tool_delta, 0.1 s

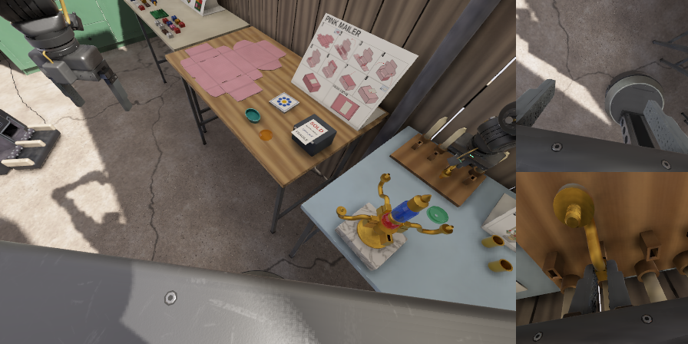R 677 575 411, 31 92 23, -59 0 81, 14. L -366 321 402, 0 100 0, 99 0 -12, 110. Base. Camera 635, 0 84 54, 100 0 0

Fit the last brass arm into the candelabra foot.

R493500483500500500486 L500500500 B500500500
